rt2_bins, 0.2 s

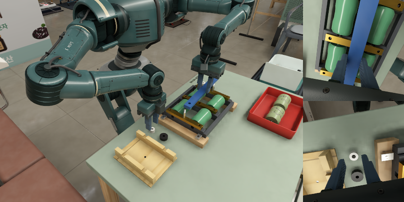R 304 -210 45, 0 0 -100, -7 100 0, 34. L 385 6 129, 0 0 -100, -100 -6 0, 25. Base. Camera 672 -632 600, -52 59 -62, 75 66 -1

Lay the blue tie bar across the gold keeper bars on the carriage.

0 128 128 128 128 128 128 177 127 119 126 128 127 120 210 128 128 128
